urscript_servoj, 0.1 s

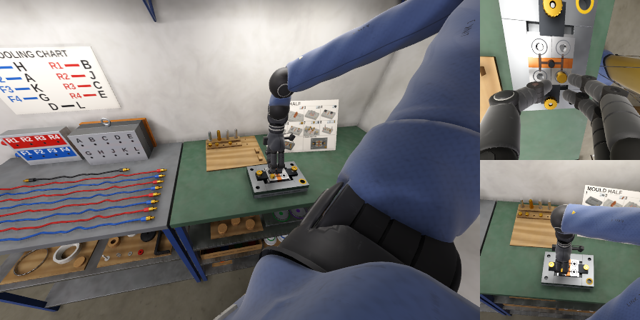R joints 3 122 -18 135 -59 22 -13, 398 -537 111, -12 9 -99, -82 56 15, 21, tips 0 -25 177, 15 22 178, -15 15 177. Torso joints 663. Base. Head -44 40. Camera 115 -68 608, 55 -52 -65, -69 -72 0
servoj([0.0548, 2.1339, -0.3081, 2.3568, -1.0332, 0.3755, -0.2297])
rq_move(220)
set_thumb([0.000, -0.025, 0.177])
set_index([0.015, 0.022, 0.178])
set_middle([-0.015, 0.015, 0.177])
set_torso([0.663])
set_base([0.000, 0.000, 0.0000])
set_head([-0.7610, 0.6993])

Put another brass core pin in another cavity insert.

servoj([0.0243, 2.1535, -0.2322, 2.2964, -1.0470, 0.4400, -0.2177])
set_thumb([0.000, -0.022, 0.177])
set_index([0.015, 0.021, 0.179])
set_middle([-0.015, 0.020, 0.178])
set_base([0.000, 0.000, 0.0007])
set_head([-0.7597, 0.6994])
